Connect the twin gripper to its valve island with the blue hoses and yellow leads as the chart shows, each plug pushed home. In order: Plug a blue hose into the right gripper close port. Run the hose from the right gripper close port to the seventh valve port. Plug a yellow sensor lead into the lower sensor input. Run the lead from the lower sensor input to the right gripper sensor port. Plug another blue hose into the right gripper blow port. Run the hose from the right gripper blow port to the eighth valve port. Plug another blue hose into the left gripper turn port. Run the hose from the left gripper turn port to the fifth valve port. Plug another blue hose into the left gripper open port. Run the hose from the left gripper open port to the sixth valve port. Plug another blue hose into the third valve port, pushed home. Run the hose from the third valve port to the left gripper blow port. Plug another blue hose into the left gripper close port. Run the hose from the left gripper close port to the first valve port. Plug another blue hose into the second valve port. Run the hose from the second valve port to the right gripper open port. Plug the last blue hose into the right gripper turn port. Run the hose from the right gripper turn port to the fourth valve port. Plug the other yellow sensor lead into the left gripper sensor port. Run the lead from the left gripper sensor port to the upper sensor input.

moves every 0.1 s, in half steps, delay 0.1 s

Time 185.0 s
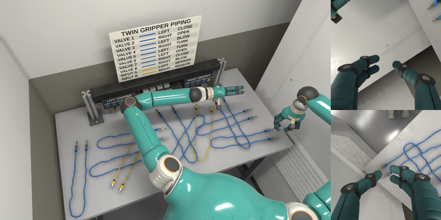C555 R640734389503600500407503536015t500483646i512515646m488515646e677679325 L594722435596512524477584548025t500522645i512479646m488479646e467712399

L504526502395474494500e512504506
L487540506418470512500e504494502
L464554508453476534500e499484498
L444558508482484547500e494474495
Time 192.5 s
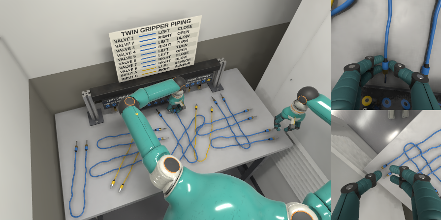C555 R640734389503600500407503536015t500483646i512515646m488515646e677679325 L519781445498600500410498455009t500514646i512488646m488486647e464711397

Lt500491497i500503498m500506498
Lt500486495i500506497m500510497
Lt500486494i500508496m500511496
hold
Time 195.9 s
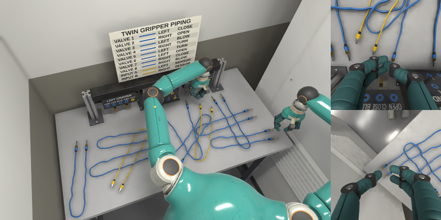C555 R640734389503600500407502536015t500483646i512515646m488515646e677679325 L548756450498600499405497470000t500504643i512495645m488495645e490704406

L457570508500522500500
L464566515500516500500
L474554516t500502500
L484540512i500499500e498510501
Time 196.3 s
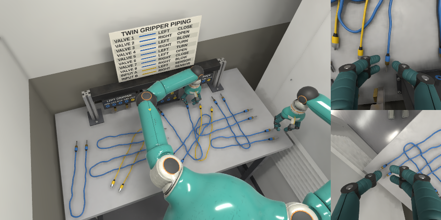C555 R640734389503600500407503536015t500483646i512515646m488515646e677679325 L539770452498600499401498485024t500521645i512480646m488480646e483711405

L493520505
hold
L500500500
hold
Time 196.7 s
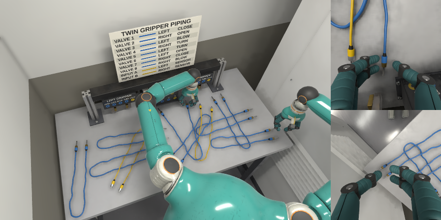C555 R640734389503600500407503536015t500483646i512515646m488515646e677679325 L537776453498600500401497485025t500522645i512479646m488479646e482712405

L500502500t500497500i500503500m500503500
L503510498t500497499i500502499m500502499
L505520497t500498500i500502500m500502500
L505524497t500497499i500503499m500502499
L502522499t500500501i500501501m500501501
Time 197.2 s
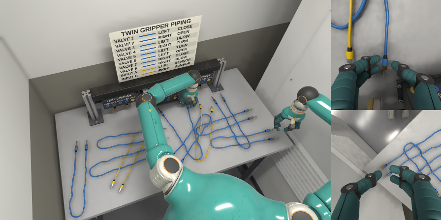C555 R640734389503600500407503536015t500483646i512515646m488515646e677679325 L538778453498600500401497485020t500519645i512482646m488482646e483713405

L500520500t500497499i500502500m500502500
L500518500t500501501i500499501m500500501
L500510500
Lm500498501
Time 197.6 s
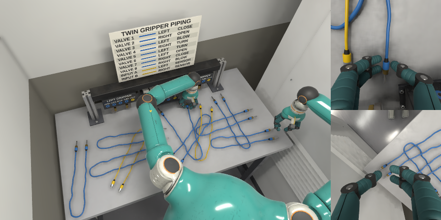C555 R640734389503600500407503536015t500483646i512515646m488515646e677679325 L538781453498600500401498485017t500518645i512484646m488484646e483715405

hold
Lt500495500i500503501m500503501
hold
L497510500t500495500i500504501m500504501
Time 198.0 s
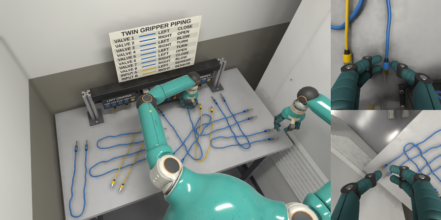C555 R640734389503600500407503536015t500483646i512515646m488515646e677679325 L539781453498600500401498485015t500517646i512485646m488485646e483715405

Lt500495500i500504500m500505500
Lt500501500i500505500m500501500
Lt500501500i500505500m500499500
Lt500497499i500501500m500502500
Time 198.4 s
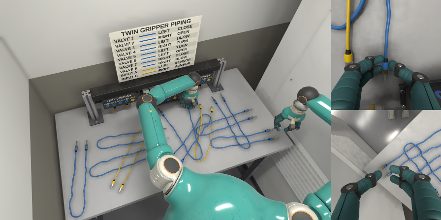C555 R640734389503600500407503536015t500483646i512515646m488515646e677679325 L539781453498600500401499485009t500514646i512489647m488486647e483715405

Lt500491497i500504498m500506498
Lt500487495i500507497m500510497
Lt500486494i500509496m500511496
hold
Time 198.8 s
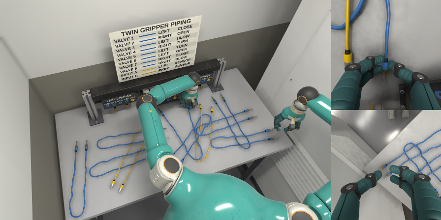C555 R640734389503600500407503536015t500483646i512515646m488515646e677679325 L539781453498600500401498485007t500512645i512489646m488487646e483715405

L496506501
L496500501
L496492501
L497486500
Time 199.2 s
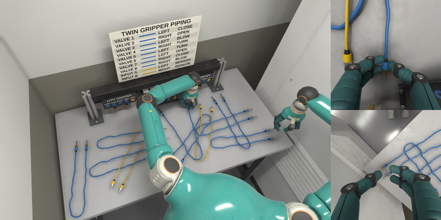C555 R640734389503600500407503536015t500483646i512515646m488515646e677679325 L538781453498600500401498485006t500512645i512490646m488487646e483715406

L500486500
L500492500
L500498500
hold
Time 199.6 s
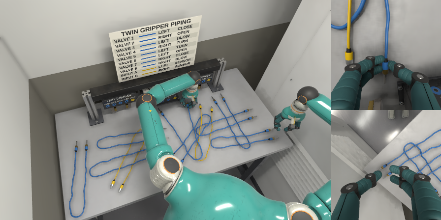C555 R640734389503600500407503536015t500483646i512515646m488515646e677679325 L538779453498600500401498485006t500512645i512490646m488487646e483714405

hold
hold
L507482485t500486494i500510496m500511496
L514460475t500485493m500512496
L525434480500490500500i500511496
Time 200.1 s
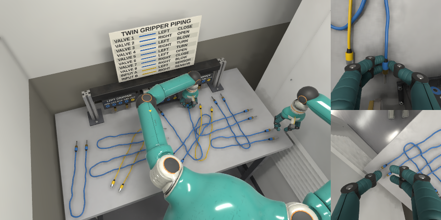C555 R640734389503600500407503536015t500483646i512515646m488515646e677679325 L539778452497600500401497485006t500512645i512490646m488487646e482714405

L536416492500480500500t500485493m500513495
L542412504500474500500i500511495e543460509
L544420513498476501500e552462507
L535442522498484501500
